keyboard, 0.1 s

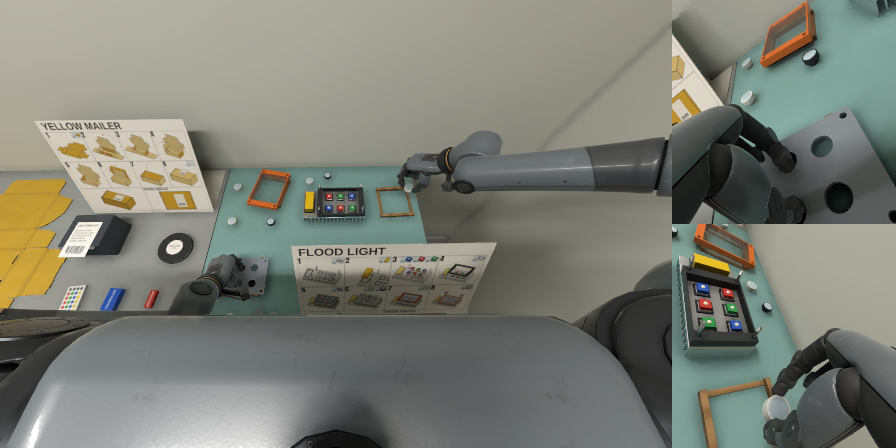R 227 551 427, 1 100 0, -72 1 69, 10, tips 16 29 124, 25 66 124, 6 45 64, -14 43 56. L -295 667 181, 0 100 1, 22 2 -98, 10, tips 17 -28 124, 25 -64 125, 6 -44 67, -13 -41 59. Base. Head 0 62. Camera 688, 0 88 47, 100 0 0

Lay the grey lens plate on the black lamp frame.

R> x10 L> r4 x10
